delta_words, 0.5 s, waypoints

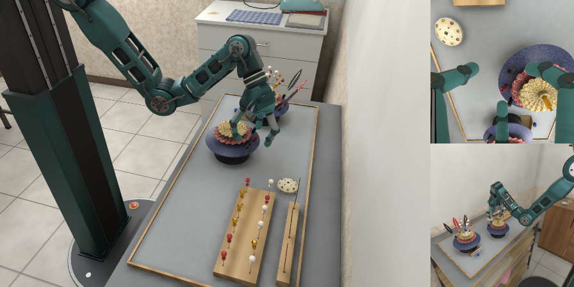R 107 544 710, -1 100 0, -66 0 75, 75, tips 0 -46 153, 40 23 152, -40 23 152. Base. Camera 675, -1 63 78, 100 1 0

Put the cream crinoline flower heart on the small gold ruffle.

R right 78 down 40 near 80 cw 13 close 9t500504500i497498500m503498500 B500500500
